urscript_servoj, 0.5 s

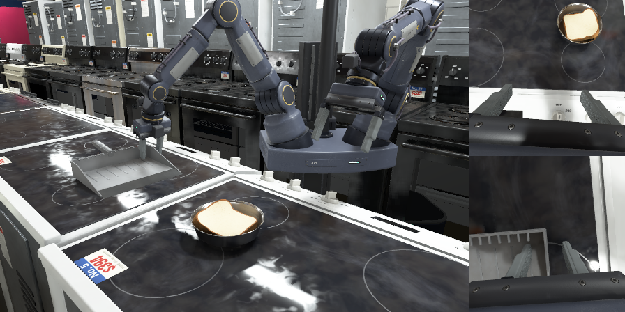R joints 43 18 -28 99 -19 43 85, 174 -628 24, -20 -16 -97, -65 76 0, 49. L joints -31 48 8 69 -18 47 -7, 568 -137 173, 32 -38 -87, -76 -65 0, 110. Torso joints 538. Camera 1295 -395 394, -94 4 -33, 4 100 -1
servoj([0.7470, 0.3189, -0.4963, 1.7252, -0.3259, 0.7509, 1.4806]) # right
rq_move(141) # right
servoj([-0.5334, 0.8304, 0.1328, 1.2071, -0.3228, 0.8207, -0.1268]) # left
rq_move(0) # left
set_torso([0.538])

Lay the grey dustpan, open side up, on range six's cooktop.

servoj([0.7018, 0.2600, -0.5027, 1.7150, -0.3509, 0.8279, 1.4999]) # right
servoj([-0.5330, 0.8297, 0.1329, 1.2081, -0.3227, 0.8202, -0.1270]) # left
